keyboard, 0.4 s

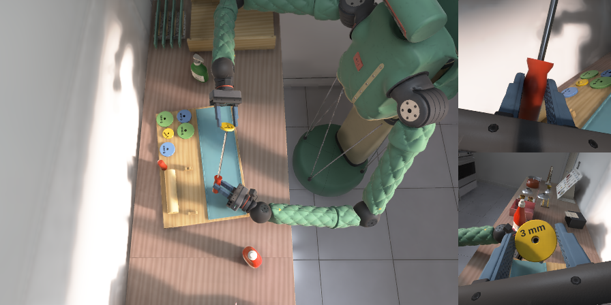R -68 1188 530, 7 20 -98, -90 -41 -15, 53. L -118 1408 360, -82 -20 53, 32 61 73, 27. Base. Camera 1607, -5 94 33, 100 5 0

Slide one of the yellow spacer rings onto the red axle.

R> a1 f7 s6 k1 x10 L> x27
